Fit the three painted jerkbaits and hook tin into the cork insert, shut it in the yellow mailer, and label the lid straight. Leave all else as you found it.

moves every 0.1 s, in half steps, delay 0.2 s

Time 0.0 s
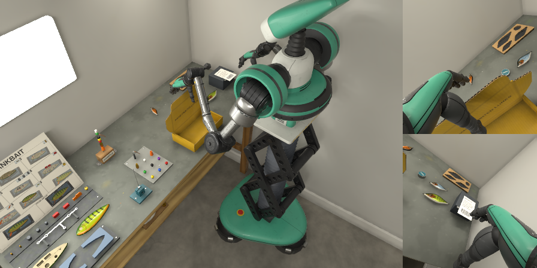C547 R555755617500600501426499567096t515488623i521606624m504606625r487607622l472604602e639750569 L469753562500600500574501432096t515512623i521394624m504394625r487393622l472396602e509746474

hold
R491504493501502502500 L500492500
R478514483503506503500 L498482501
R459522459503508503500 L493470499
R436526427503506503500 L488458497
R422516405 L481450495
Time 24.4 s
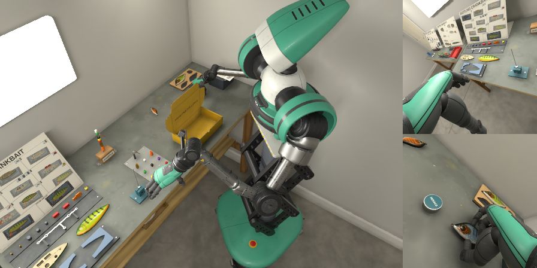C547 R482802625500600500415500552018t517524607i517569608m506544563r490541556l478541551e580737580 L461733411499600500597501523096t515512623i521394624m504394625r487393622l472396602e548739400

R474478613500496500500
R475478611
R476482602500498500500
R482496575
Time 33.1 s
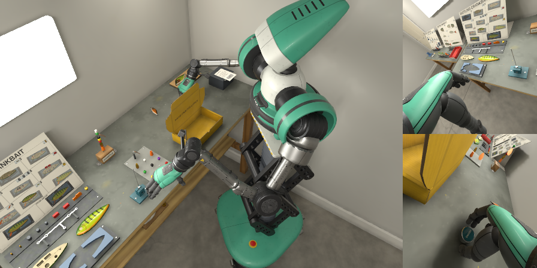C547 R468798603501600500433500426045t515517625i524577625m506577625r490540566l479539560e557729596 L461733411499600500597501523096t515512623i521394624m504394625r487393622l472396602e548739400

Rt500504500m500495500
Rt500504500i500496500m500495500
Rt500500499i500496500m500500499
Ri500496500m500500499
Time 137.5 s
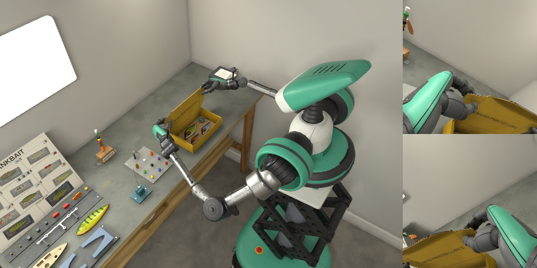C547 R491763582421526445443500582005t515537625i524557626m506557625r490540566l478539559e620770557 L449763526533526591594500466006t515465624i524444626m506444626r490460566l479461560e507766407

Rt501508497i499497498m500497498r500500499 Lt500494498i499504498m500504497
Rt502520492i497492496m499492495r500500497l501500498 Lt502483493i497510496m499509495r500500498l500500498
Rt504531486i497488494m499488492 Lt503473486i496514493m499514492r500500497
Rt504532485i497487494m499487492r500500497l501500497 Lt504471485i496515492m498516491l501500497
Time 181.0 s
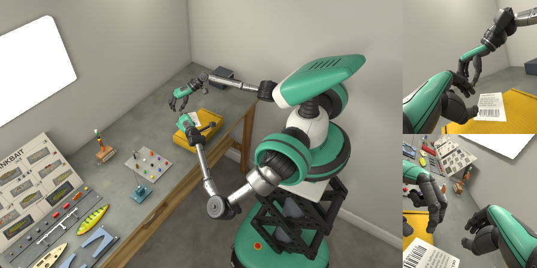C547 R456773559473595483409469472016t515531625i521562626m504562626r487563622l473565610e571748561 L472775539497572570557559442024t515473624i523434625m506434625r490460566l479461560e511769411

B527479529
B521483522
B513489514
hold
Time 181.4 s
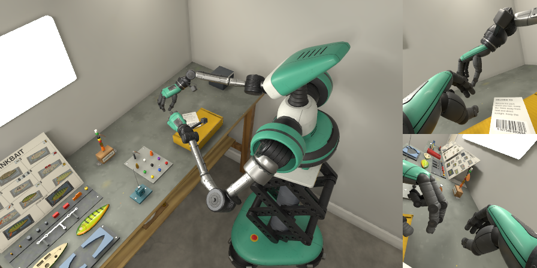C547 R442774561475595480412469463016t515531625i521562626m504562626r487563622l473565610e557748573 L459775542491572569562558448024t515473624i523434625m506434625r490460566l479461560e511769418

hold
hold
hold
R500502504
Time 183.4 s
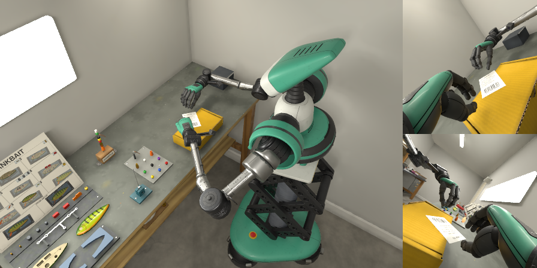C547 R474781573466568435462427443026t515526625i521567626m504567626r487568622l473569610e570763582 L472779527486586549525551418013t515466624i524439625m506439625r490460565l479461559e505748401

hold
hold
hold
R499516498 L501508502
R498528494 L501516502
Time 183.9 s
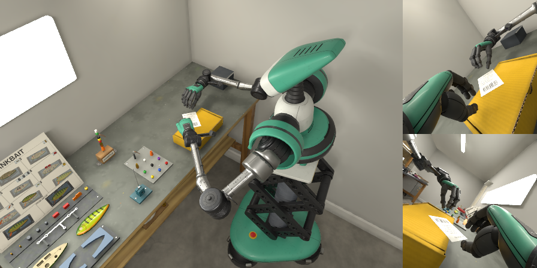C547 R475781573466567434464426443026t515526625i521567626m504567626r487568622l473569610e569762582 L472779527486586548524550417016t515468625i524438625m506438625r490460566l478461560e505748401

R495530489 L501520502
R491522484 L501518502
R490514481 L501514502
R488504477 L500510500
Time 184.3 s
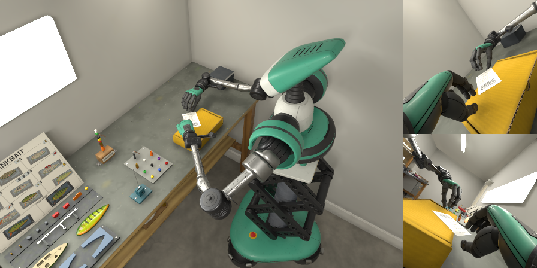C547 R474787571467567434464426443026t515526625i521567626m504567626r487568622l473569610e568762581 L472782527486586548524550417016t515468625i524438625m506438625r490460566l478461560e505749402

R490502476 L500508500
R490500476 L500510500
R488502477 L501512502
R487502479 L501514502t500503500
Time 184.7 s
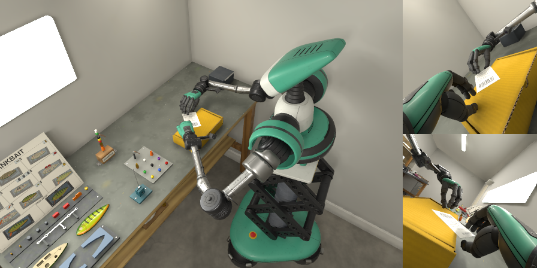C547 R471788566467567434464426443026t515526625i521567626m504567626r487568622l473569610e567763578 L472784527486586548524550417014t515467624i524438625m506438625r490460566l478461560e505750402

R491502489 Lt500504501
R497500497 Lt500506501
R500500500 Lt500507502
Lt500508502
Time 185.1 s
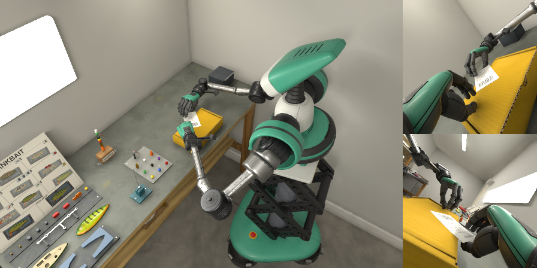C547 R470788562467567434464426443026t515526625i521567626m504567626r487568622l473569610e565764576 L472785527486586548524551417012t515464623i524438625m506438625r490460566l478461560e505750402

Rt500506500i500496500m500496500r500497500l500497500 Lt500509502
Rt500508500i500494500m500494500r500495500l500495500
Rt500508500i500494500r500495500l500494500 Lt500510503
Rt500507499i500493499m500494499r500495500l500494500 Lt500511503
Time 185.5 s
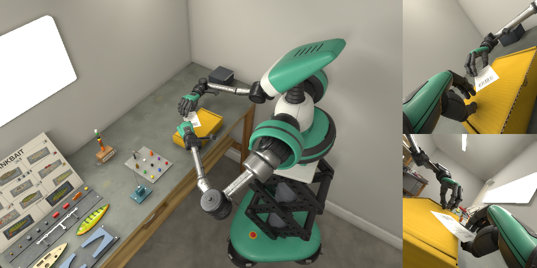C547 R470788562466567434464426443022t515528625i521566626m504565626r487567622l472568610e566764576 L472785527486586548524551417012t515465623i524438625m506438625r490460566l478461560e505750402

Rt500506499i500493499m500494499r500495500l500494500 Lt500511503
Rt500506500i500494500m500494500r500495500l500494500 Lt500512502
Rt500504500i500496500m500495500r500495500l500494500
Rt500504500i500501500m500495500r500495500l500494500 Lt500513502
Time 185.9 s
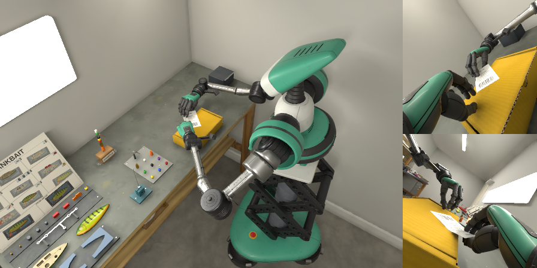C547 R470788562466567434464426443006t515537624i521557625m504558625r487560622l472561610e566764576 L472785527486586549524551417013t515466624i524438625m506438625r490460566l478461560e505750402

Ri500499500m500497500r500494500l500494500 Lt500513503
Rt500507498i500495499m500500499r500493500 Lt500513503
Rt501509497i500492498m500500499 Lt500514503
hold
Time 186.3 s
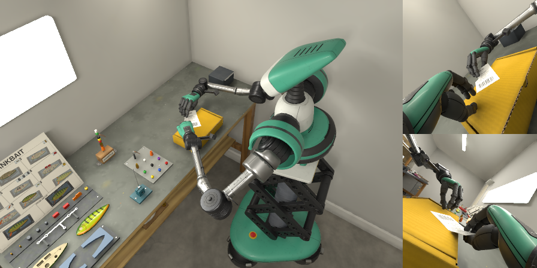C547 R470788562466567434464426443000t515541625i521558626m504553625r487554622l472553610e566764576 L472784527486586549524551417014t515466624i524438625m506438625r490460566l478461560e505750402

Rt501508497i499492497m501497499r500498500l500498499 Lt500515502
Rt501510497i499491497m501496499
Rt501512495i499490496 Lt500516502
Lt500516503
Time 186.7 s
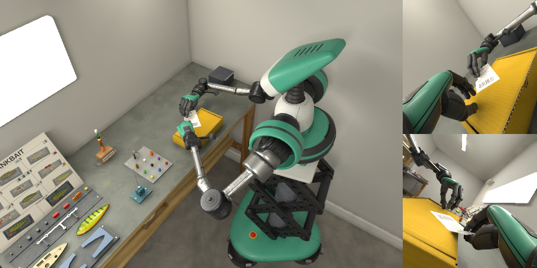C547 R470788562466567434464426443000t515543624i521556626m504553625r487550622l472551609e566764576 L472784527486586549524551417014t515467624i524438625m506438625r490460566l478461560e505750402

Rr501497499
Rt501514494i499488496m500496498r501497498 Lt500516503
R500498500502500504500t501511496i500490497m500497498
R500496500501500508500t501513495i500489496m500496498r500498499 Lt500517502
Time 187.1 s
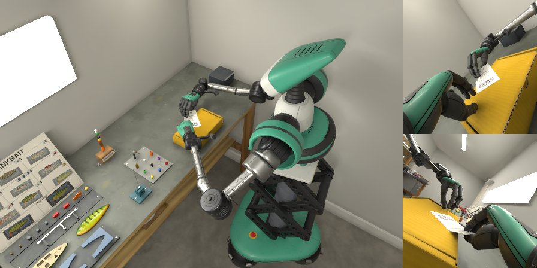C547 R470788562466567434464426443000t515544623i521556626m504553625r488549622l472550609e566764576 L472784527486586549524551417014t515467624i524438625m506438625r490460566l478461560e505750402

R501496502501500508500t501511496m500497499r500499500
R501494502501500508500t501513495i499490496
R501494502504500509500t500512496i499491497r500498499 Lt500518502
R501494502504500509500t500514494i499490496
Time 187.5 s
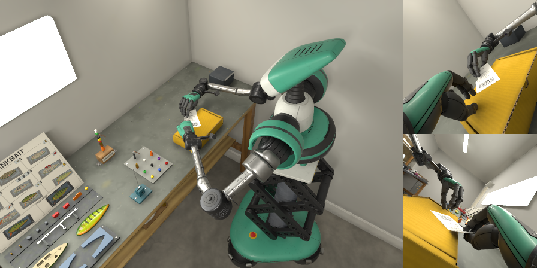C547 R470787562463566434468425443000t516543624i522555626m504552625r488549622l472550609e566765576 L472784528486586549524551417015t515467624i524438625m506438625r490460566l478461560e505750402

R501494502501500508500t500516494i499489496m500496498
R500496500501500508500t501517493i498487495
R500494500502500510500 Lt500518502
R501494502502500510500t500514494i499489496
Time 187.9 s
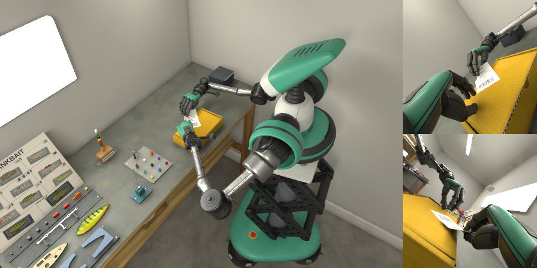C547 R470786562459565436473424441000t516544624i522556626m504552625r487549622l472550609e568766576 L472784528485586549524551417015t515468624i524438625m506438625r490460566l478461560e505750402

R503494501502500510500t500511495i500490496m500497498 Lt501518502
R502494499502498510500t500513495i500489496
R502494499500498511500t500515494i499488495m501496498 Lt500519502
R504492498500498511500t500517493i499487495r501497499 Lt500519503
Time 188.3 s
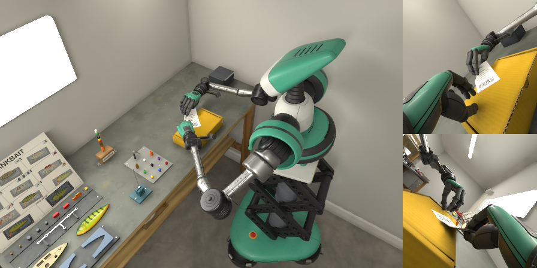C547 R470785562454563437479423439000t516544624i521556626m504553625r487549622l472550609e569767576 L472784528485586549524551417015t515468624i524438625m506438625r490460566l478461560e505750402

R504492498501500513500t500515494i499488496
R504494498501500513500t500516493i499487495e509504505
R504494498500498511500
R503494497502498510500t499510496i500490496m500497498r500499499
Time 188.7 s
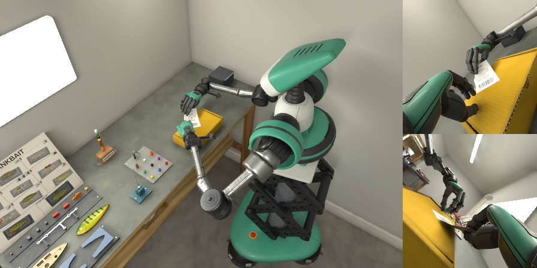C547 R470784561450560437485423439000t516544624i521556626m505553625r487549622l472550609e570768575 L472784528486586549524551417016t515469624i524438625m506438625r490460566l478461560e505750402

R500494496503498512500
R501494497501498513500
R501494497500498511500m500497499r501498499
R503494497500500511500
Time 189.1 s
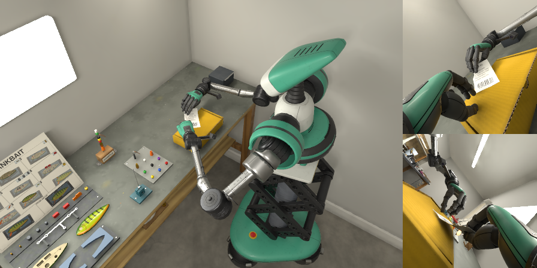C547 R471782561445555437493423437000t516544624i521555626m504553624r487549622l472550609e571769576 L472784528485586549524551417016t515469625i524438625m506438625r490460566l478461560e505750402

R501496497501500506500 Lt500517501
hold
hold
hold
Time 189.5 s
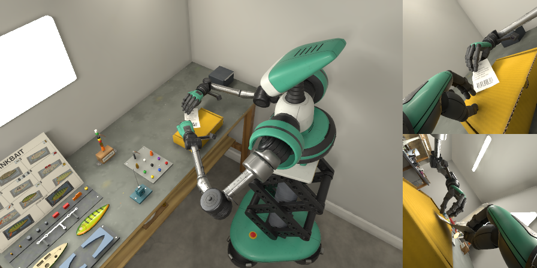C547 R472780560442552437498423437000t516543624i521555626m504552625r488549622l472550609e572770575 L472784528485586549524551417016t515469624i524438625m506438625r490460566l478461560e505750402

R501492497497498499500 L503504492t500521502i500495500m500495500
R504482494496498500500 L505494487t499522502
R505476491493498499500 L511486480507498501500t499522501
R505478491493498499500 L518482475516498502500i500498500
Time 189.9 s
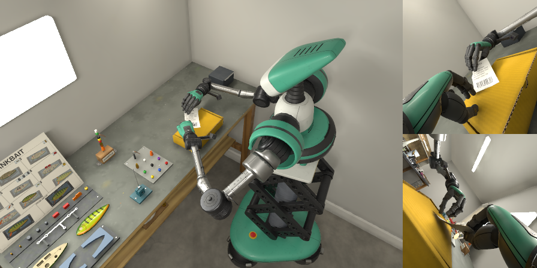C547 R472780560443552437498422437000t516543624i521555626m504552625r488549622l472550609e572770575 L472784527486586549524551417019t516471624i524437625m506437625r490460566l478461560e505750402

R507478491490498498500 L526478469525496502500t499508500
R508478492489498494500 L530472468530496505500t500496500
R506478493488498492500t498511496i499491497 L533470471533496506500t500485500
R507480495487498490500 L534466477531496506500t501484499
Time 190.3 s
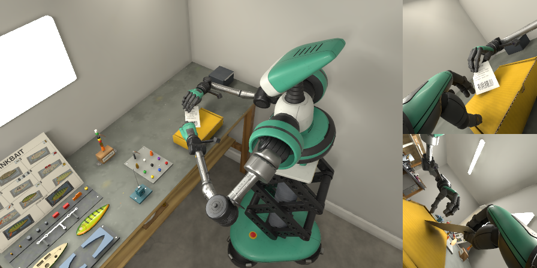C547 R473775558445549432498418443000t516543624i521555626m504552625r488549622l472550609e573771575 L476779522483579559525562425044t514491625i524433625m506433625r490460566l478461560e511749395

R507482495485498491500 L533460490521496504500
R507482495485498491500 L530454509514498503500
R505482496487498490500 L527452523t500498500
R505482496488498492500 L525454528
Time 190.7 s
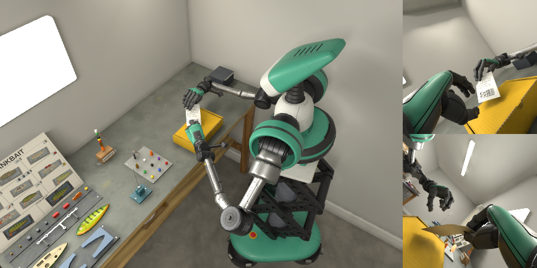C547 R475770557449545427493413451000t516543624i521555626m504552625r488549622l472550609e573772574 L483770519479566572525575439028t515475624i524433625m506433625r490460566l478461560e524756388

R505482496488498492500 L522460526
R505486496488498492500 L517472519
R503490497 L510486509
L503494503
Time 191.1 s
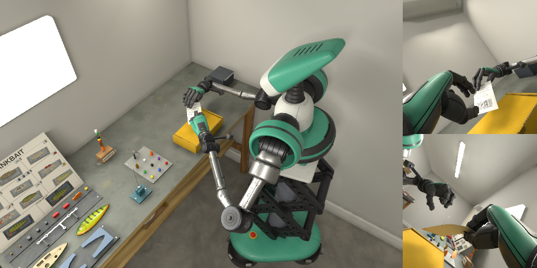C547 R476766556453541422488409459000t516543624i521555626m504552625r488549622l472550609e574773573 L488761524479564574524576440027t515474625i524433625m506433625r490460566l478461560e524761392

hold
hold
R500498500495500498500 L498498494505502502500
R500496500490500496500 L497494488509504505500
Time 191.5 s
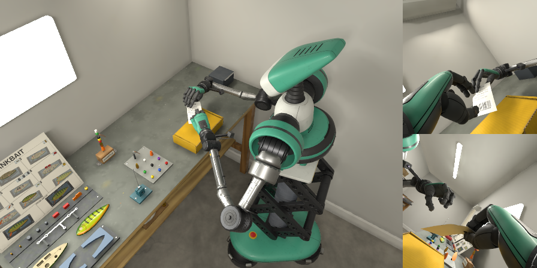C547 R476765555454540421487409461000t516543624i521555626m504552625r488549622l472550609e574773573 L489760525479564574524577440027t515474625i524433625m506433625r490460566l478461560e524763394

R500494500490500496500 L496494486509506507500
R500494500490500496500 L495494489509506507500
R500496500490500496500 L495494489511506506500
R500496500490500496500 L495492489511506506500
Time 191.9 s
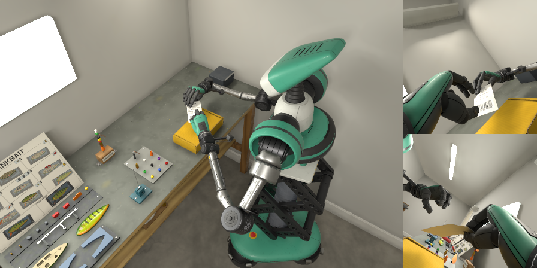C547 R476764555455536419485407467000t516543624i521555626m504552625r488549622l472550609e574774572 L488759523479559578519581444027t515474625i524433625m506433625r490460566l478461560e524760391

R500494500490500496500 L495492489509506507500
R501494502490500496500 L495494489509506507500
R501494502490500496500
R500494500490500496500
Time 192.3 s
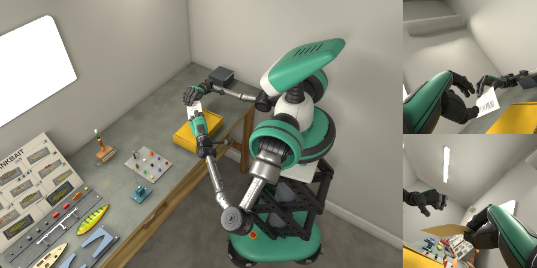C547 R476763555456531416482405474000t516543624i521555626m504552625r488549622l472550609e574774571 L487757521479552583513586450027t515474625i524433625m506433625r490460566l478461560e524756388

R500494500490500496500t497511495
R500494500490500496500
R500494500490500496500
R500494500490500496500
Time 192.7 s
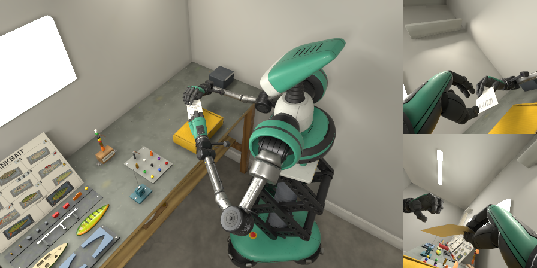C547 R476762555457526414479404481000t516543624i521555626m504552625r488549622l472550609e574775570 L487757520480550584512587451027t515474625i524433625m506433625r490460566l478461560e524755388

R500494500490500496500
R502494499490500496500
R502494499490500496500
R500496500490500496500
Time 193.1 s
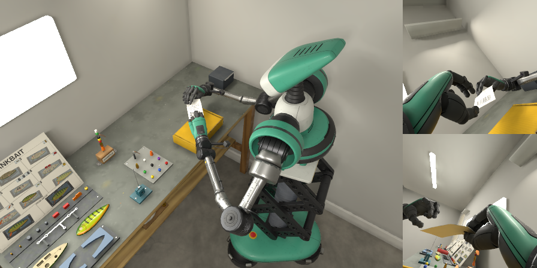C547 R476760555458520412476404490000t515543624i521555626m504552625r488549622l472550609e575776568 L487757520480550584512586451027t515474625i524433625m506433625r490460566l478461560e524755388

R500496500493500499500
R500498500
hold
hold
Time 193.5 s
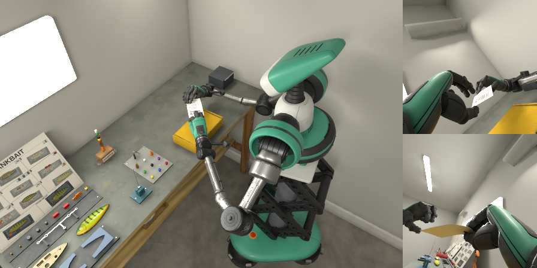C547 R476759555458516411474404495000t515543624i521555626m504552625r488549622l472550609e575777567 L487757520480550584512586451027t515474625i524433625m506433625r490460566l478461560e524755388

L498508505508500503500
L497516512515500504500
L498520516518500506500
L499520518518500506500
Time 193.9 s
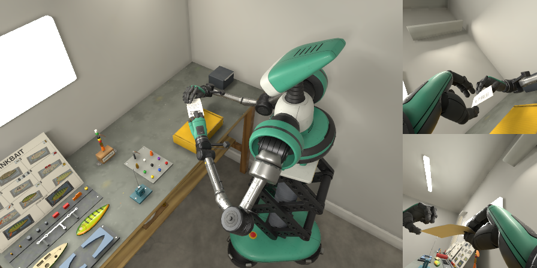C547 R476759555458516411474404495000t515543624i521555626m504552625r488549622l472550609e575777567 L486758521479547586511588455027t515474625i524433625m506433625r490460566l478461560e524757388

L499522518518500506500
L499520518518500506500
L496518517518498506500
L495516519517498504500
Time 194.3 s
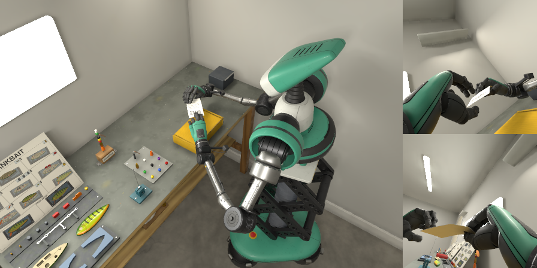C547 R476759555458516411474404495000t515543624i521555626m504552625r488549622l472550609e575777567 L486761524478536591507593465027t515474625i524433625m506433625r490460566l478461560e527766394

L495508524510500502500
L496498526
L493492525501500502500
L495492524
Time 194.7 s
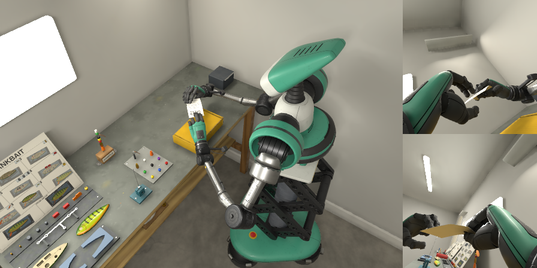C547 R476759555458516411474404495000t515543624i521555626m504552625r488549622l472550609e575777567 L485764530476524594504597476027t515474625i524433625m506433625r490460566l478461560e529772401

L495492524500500500500
L494492522
L497494514
hold
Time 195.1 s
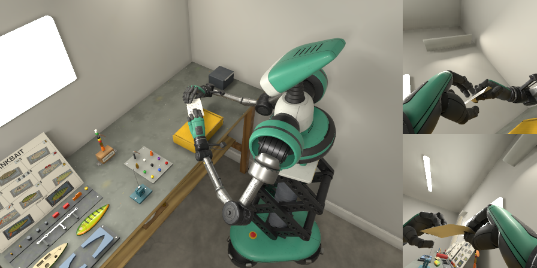C547 R476759555458516411474404495000t515543624i521555626m504552625r488549622l472550609e575777567 L484762535476524594504597476027t515474625i524433625m506433625r490460566l478461560e527774406

hold
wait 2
Lt500497500i500502500m500502500
Lt500495500i500504500m500505500
Lt500495500i500504500
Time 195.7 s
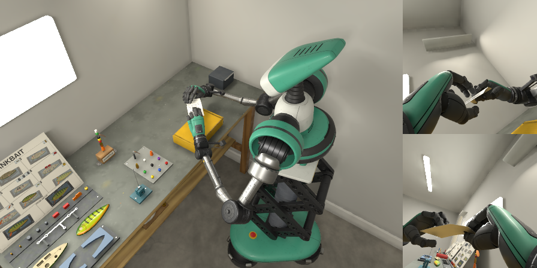C547 R476759555458516411474404495000t515543624i521555626m504552625r488549622l472550609e575777567 L483762536476524594504597476027t515474625i524433625m506433625r490460566l478461560e526775408

Lt500495500i500505500m500505500
Lt500495500i500505500m500505500
Lt500495500i500505500m500505500
Lt500495500i500505500m500505500
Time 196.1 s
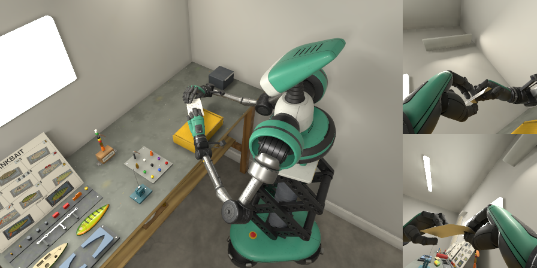C547 R476759555458516411474404495000t515543624i521555626m504552625r488549622l472550609e575777567 L483762536476524594504597476015t515468625i524438625m506438625r490460566l478461560e526775408

Lt500495500i500505500m500505500
Lt499495500i500505500m500505500
Lt499495500i500505500m500505500
Lt500497500i500503500m500501500
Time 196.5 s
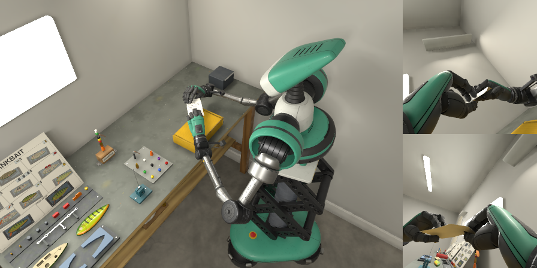C547 R476759555458516411474404495000t515543624i521555626m504552625r488549622l472550609e575777567 L483762536476524594504597476005t516463625i524443625m506444625r490460566l478461560e526775408

Lt501492497i499504499m500504498r500500499l501500499
Lt502484494i498507497m499507496r500500497l501500497
Lt502480491i497509496m499510495
Lr500500497
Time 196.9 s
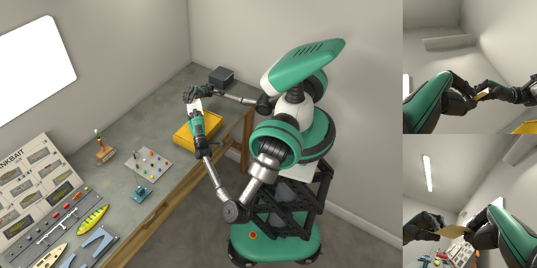C547 R476759555458516411474404495000t515543624i521555626m504552625r488549622l472550609e575777567 L483762536476524594504597476000t515460625i524447626m507446626r490460565l479461559e526775408

Lt502481492i498510496m499511495r500500497l501500498
Li498510496l501499498
Lr500500497l500500498
Ri500492497r500499499 Lr500500497l500500498
